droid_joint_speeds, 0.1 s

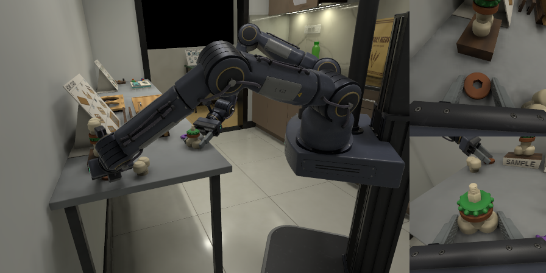R joints -11 65 1 100 112 39 10, 511 122 839, 31 86 -41, 94 -33 0, 69. L joints 38 60 8 55 40 47 76, 677 411 837, 62 -49 -61, -61 -79 0, 48. Torso joints 503. Base. Camera 138 950 1206, 34 -87 -36, -94 -35 -5

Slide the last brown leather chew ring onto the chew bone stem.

[0.00, 0.00, 0.00, 0.00, 0.00, 0.00, 0.00, 0.46, -0.05, -0.15, -0.02, 0.10, -0.01, 0.01, 0.08, 0.65, 0.001, 0.000, 0.000, 0.00]
